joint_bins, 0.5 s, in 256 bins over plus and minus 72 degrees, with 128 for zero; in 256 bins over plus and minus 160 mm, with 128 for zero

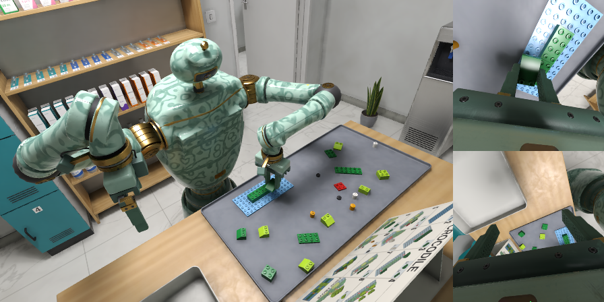R joints 159 60 -109 95 -130 159 -105, 440 -365 1152, -1 -1 -100, -96 29 0, 110. L joints 108 25 -92 119 -122 107 -21, 415 60 877, 0 0 -100, -99 -16 0, 30. Torso joints 201. Base. Camera 855 -390 1542, -66 42 -62, 61 78 -13

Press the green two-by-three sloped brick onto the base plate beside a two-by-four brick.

128 128 128 128 128 128 128 255 127 96 127 113 128 125 126 48 128 128 128 128
